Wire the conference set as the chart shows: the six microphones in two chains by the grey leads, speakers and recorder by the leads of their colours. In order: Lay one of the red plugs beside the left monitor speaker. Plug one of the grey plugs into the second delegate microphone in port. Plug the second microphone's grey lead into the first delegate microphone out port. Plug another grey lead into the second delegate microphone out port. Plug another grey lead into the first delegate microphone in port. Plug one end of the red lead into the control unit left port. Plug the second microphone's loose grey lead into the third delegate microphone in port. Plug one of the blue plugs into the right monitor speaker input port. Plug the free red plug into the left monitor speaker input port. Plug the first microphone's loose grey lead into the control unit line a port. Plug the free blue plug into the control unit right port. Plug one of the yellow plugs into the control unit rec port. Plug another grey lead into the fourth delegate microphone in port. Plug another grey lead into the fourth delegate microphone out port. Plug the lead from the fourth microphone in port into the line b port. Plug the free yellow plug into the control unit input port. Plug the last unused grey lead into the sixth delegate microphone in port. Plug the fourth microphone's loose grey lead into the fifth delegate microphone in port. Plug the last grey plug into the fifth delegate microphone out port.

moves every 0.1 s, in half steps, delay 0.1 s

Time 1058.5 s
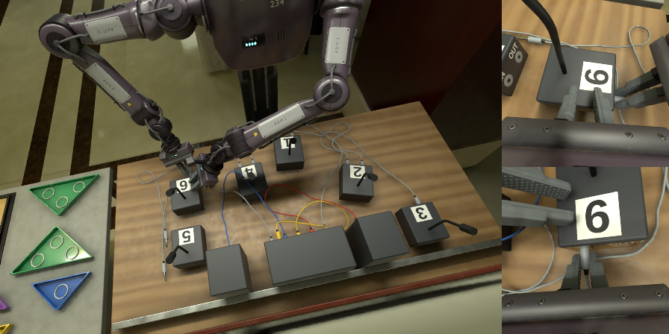C563 R423739362530585457405521475013e367614410 L427726347435573480471500596022e543653379

L522452511500502500500
L540452516500504500500
L556444525500506498500
R500498502496498499500 L569432530500508498500e575466484
R501496516496488499500 L578428528501508496500
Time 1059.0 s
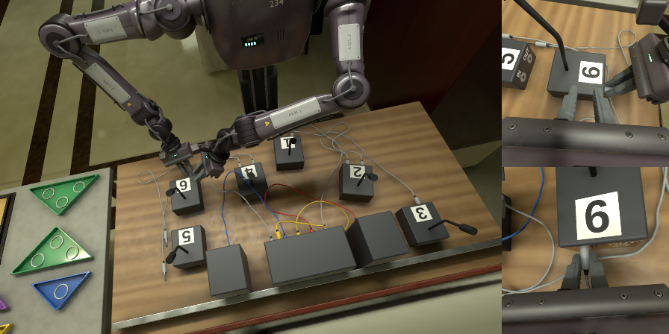C563 R423739362531585456405521475013e367614410 L439711352434574483475500597022e558647376

R502496533498474502500 L581428524503508495500
R507496548500468500500 L582430520503508495500
R509496549500468498500 L587434515502508492500
R515498519500480500500 L592438510502506490500e562448504
R516498489 L595444503502506488500e560446508
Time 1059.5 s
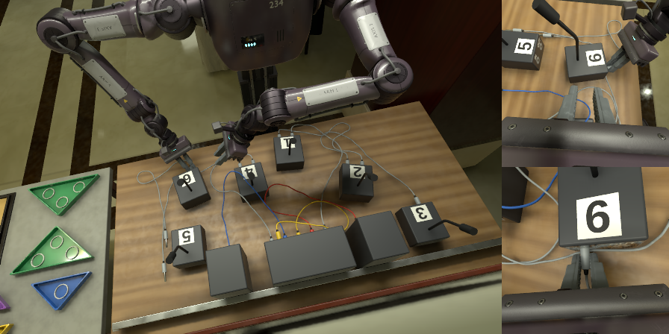C563 R423739370539585463413520455013e367612412 L462692356438578488481500598022e579635376

R516498481 L599454493503504486500e558452514
L605464484505504487500e559456520
L608474481505502487500e560460526
L610484479503500486500e553466529
L611494477503498486500e554476535
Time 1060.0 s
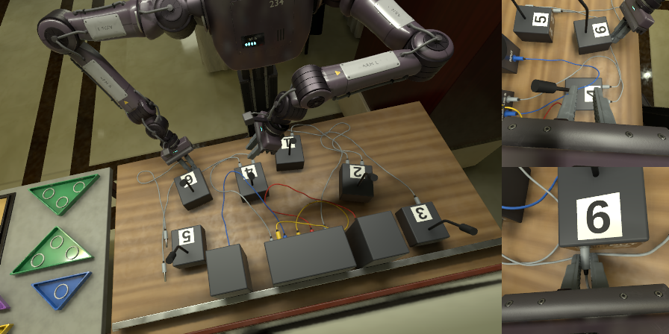C563 R425739368539585465413521455013e367613412 L490683352448585491484500599022e596624383

L609502477502496488500e551480539
L608508479502492490500
L609512483502488490500
L610514489502484490500
L611514498502480492500
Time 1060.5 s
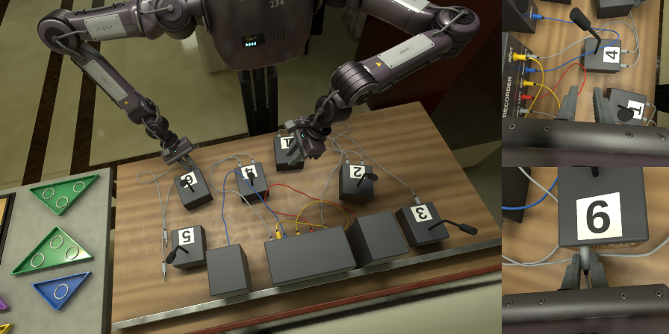C563 R425739368539585465413521455013e367613412 L520686347458590489475500597022e610620396

L609514505501474496500
L606514513501470496500e548496579
L589510516500472498500e535494568
L567506513500478498500e524496554
L537504507e513496529
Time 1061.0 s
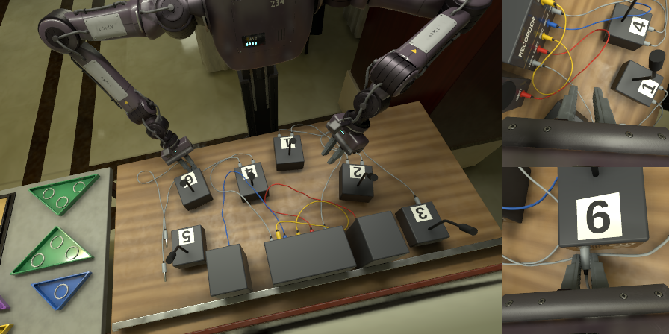C563 R425739368539585465413521455013e367613411 L545689349464591480452500588022e622620415

L512502502500496500500
hold
hold
R505498497496498497510
R502498500
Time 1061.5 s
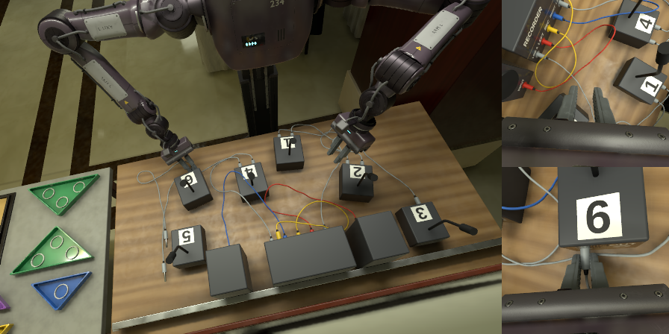C563 R425739368539585465413521455013e367613412 L546689349464591479450500587022e622619417

hold
hold
hold
R499494506
R492474511
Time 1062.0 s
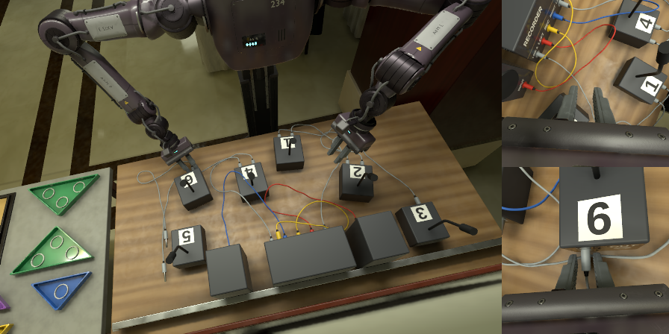C563 R425738368540584464414521454023e367612412 L547689349464591480450500587022e622619417

R479454512500504502500
R457442489498514508500
R438444461496522511500
R436458434495524513500
R440476415495522515500
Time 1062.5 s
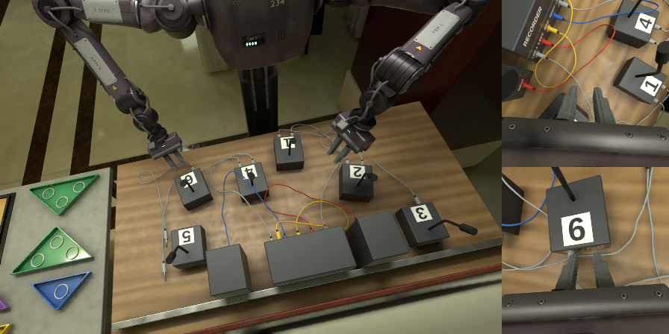C563 R413725361528586457407514466023e367602424 L547689350464591479451500587022e622619417

R450490402495518513500
R461502400498514512500
R469512400498510510500
R477518400496508509500
R485526401496506507500
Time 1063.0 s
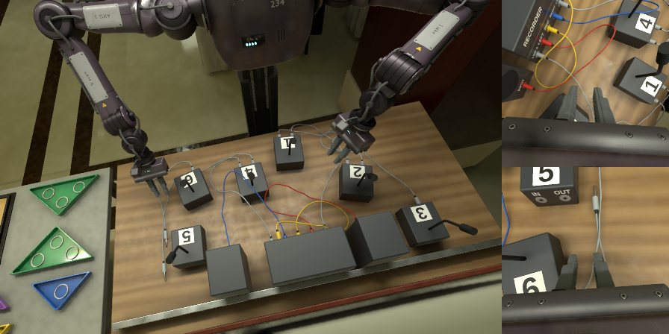C563 R402727333513587452403503478023e367611413 L546689349464591480451500587022e622619417

R490528404499504504500
R496526420500504502500
R498520440
R500510471500500502500
hold
